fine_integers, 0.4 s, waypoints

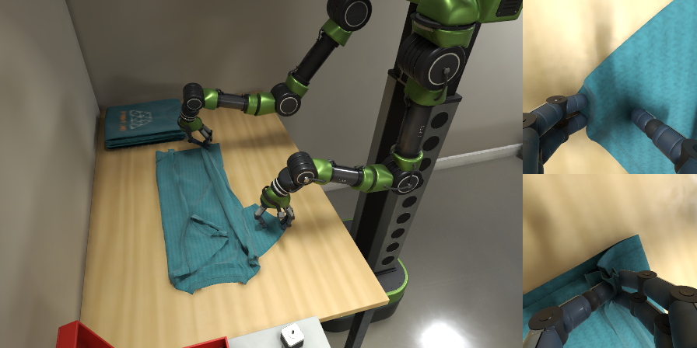R 610 -273 860, -37 -4 -93, -87 37 33, 0, tips 0 -4 143, 12 15 143, -12 9 148. L 464 194 838, 0 0 -100, 98 -19 1, 44, tips 0 31 146, 12 -31 146, -12 -30 147. Base. Camera 738 953 1716, -22 -74 -64, -96 28 1
60950,-27308,85999,15795,-23071,-2540,0,0,-407,14290,1151,1455,14327,-1152,897,14765,46366,19406,83794,24229,19904,10,4385,0,3056,14571,1151,-3070,14628,-1152,-3007,14686,0,0,0

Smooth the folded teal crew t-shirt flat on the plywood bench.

60962,-27279,85996,15787,-23067,-2534,0,0,2266,12455,1151,73,13754,-1152,-2021,13142,46830,19290,83451,24231,19905,-19,2947,0,2307,14569,1152,-2418,14655,-1152,-2073,14683,45,-2,0
